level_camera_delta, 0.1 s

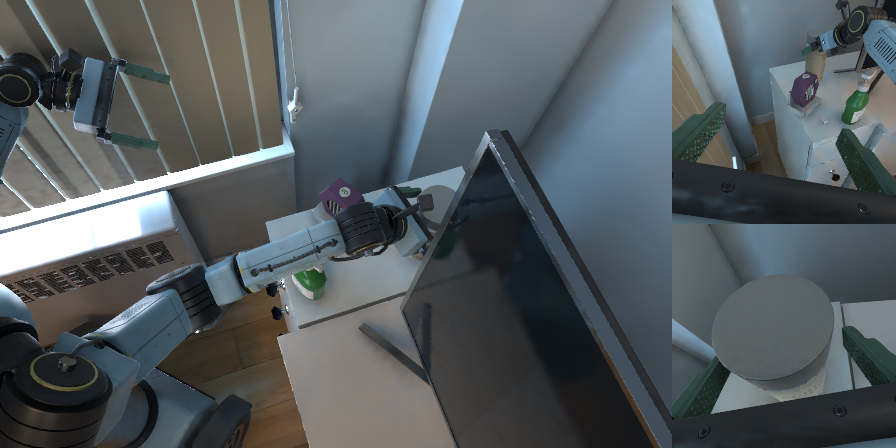R 213 893 444, 71 59 40, 49 0 -87, 110. L -279 756 571, 94 35 0, -9 25 -96, 110. Camera 1029, 3 90 43, 100 -4 0

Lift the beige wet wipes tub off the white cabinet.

R502505501500500500500 L500500500
